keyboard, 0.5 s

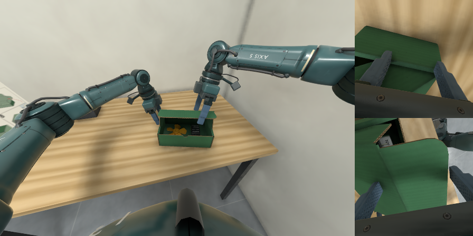R 82 281 361, -24 95 -22, -3 -23 -97, 110. L -92 380 460, 27 96 -1, 2 0 100, 70. Base. Head 4 40. Camera 473, 0 64 77, 100 0 0

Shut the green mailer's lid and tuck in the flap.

R> f11 w9 i6 e2 x1 L> d1 f4
